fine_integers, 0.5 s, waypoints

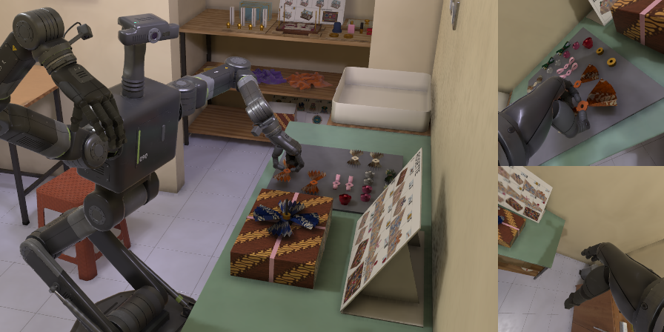R 352 -483 482, 0 0 -100, 100 0 0, 96, tips 15 -12 123, 21 106 124, 4 106 125, -13 107 122, -28 104 102. L 385 342 37, 0 0 -100, -98 -21 0, 10, tips 17 -29 107, 18 -64 108, 7 -44 66, -9 -41 60, -21 -40 54. Base. Camera 1149 -1321 977, -43 78 -45, 87 49 1
35161,-48338,48241,22204,22203,-29,9600,1494,-1203,12307,2112,10564,12424,394,10632,12533,-1255,10667,12163,-2815,10435,10223,38490,34170,3673,24448,-19683,9,977,1747,-2898,10652,1777,-6361,10802,668,-4390,6621,-946,-4089,5980,-2130,-4022,5379,0,0,0

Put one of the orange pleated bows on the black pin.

35134,-48344,48238,22203,22201,-27,9600,1492,-1200,12307,2112,10562,12425,393,10631,12533,-1256,10666,12164,-2816,10434,10224,39630,31857,10378,20587,-23722,-32,715,1747,-2988,10555,1814,-6008,10621,667,-4388,6713,-1043,-4122,5938,-2101,-3979,5398,-5,7,0
